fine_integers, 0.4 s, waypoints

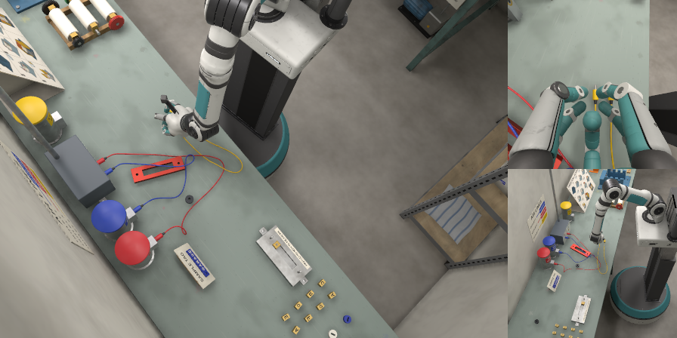R 439 -51 85, -6 -65 -75, -64 61 -48, 27, tips 0 -25 147, 23 -8 146, 11 15 146, 12 -17 93, -18 -6 147. Base. Camera 851 408 1323, -35 -9 -93, -62 77 16
43883,-5052,8496,8870,-25519,9230,2675,0,-2475,14691,2270,-784,14627,1106,1467,14629,1224,-1707,9311,-1764,-599,14673,0,0,0

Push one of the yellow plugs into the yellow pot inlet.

42560,-1299,5696,8266,-25228,11443,2677,0,-2459,14700,2276,-792,14623,1176,1484,14601,1192,-1673,9334,-1792,-678,14616,-1,2,1
